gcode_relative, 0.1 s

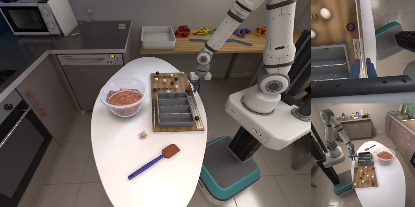R 269 -247 98, -1 1 -100, -92 40 1, 16. Base. Camera 818 307 688, -32 -65 -69, -90 44 1

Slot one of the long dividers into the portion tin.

G91 G1 X0.7 Y-1.4 Z-10.5 A-0.6 B0.1 C-0.1 S16.1
